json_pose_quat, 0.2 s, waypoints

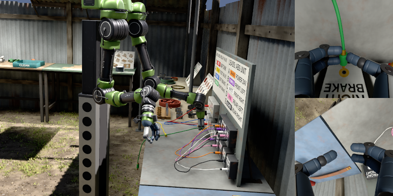R 370 -419 192, 26 -5 -96, 18 98 0, 25, tips 0 -21 130, 12 20 131, -12 20 131. L 556 266 53, 14 1 -99, -11 99 0, 7, tips 0 12 127, 12 -11 130, -12 -12 130. Base. Camera 680 -1820 766, -23 94 -24, 97 25 5
{"right": {"position": [0.370, -0.419, 0.192], "rotation": [0.133, 0.088, 0.987, -0.012], "gripper": 0.025, "thumb": [0.000, -0.021, 0.130], "index": [0.012, 0.020, 0.131], "middle": [-0.012, 0.020, 0.131]}, "left": {"position": [0.556, 0.266, 0.053], "rotation": [0.071, -0.055, 0.996, 0.003], "gripper": 0.007, "thumb": [0.000, 0.012, 0.127], "index": [0.012, -0.011, 0.130], "middle": [-0.012, -0.012, 0.130]}, "base": [0.000, 0.000, 0.000]}

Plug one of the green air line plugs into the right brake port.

{"right": {"gripper": 0.024, "index": [0.012, 0.021, 0.130], "middle": [-0.012, 0.021, 0.131]}, "left": {"position": [0.566, 0.268, 0.054], "rotation": [0.072, -0.055, 0.996, 0.002], "gripper": 0.000, "thumb": [0.000, -0.004, 0.116], "index": [0.012, 0.003, 0.122], "middle": [-0.012, 0.004, 0.121]}}
